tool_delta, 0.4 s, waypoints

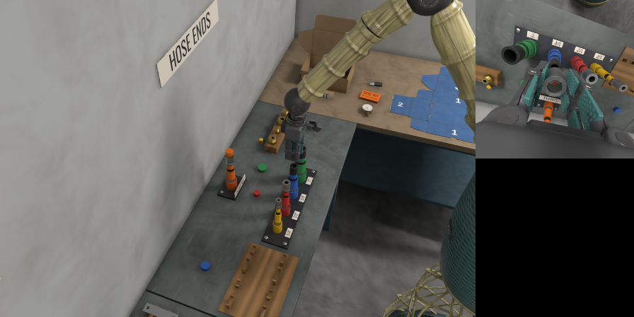R 156 1139 1119, 1 100 -1, -38 0 -92, 32. Base. Camera 1388, -3 72 69, 100 4 0

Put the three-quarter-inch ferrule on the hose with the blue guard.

R502498540500500500490 B500500500
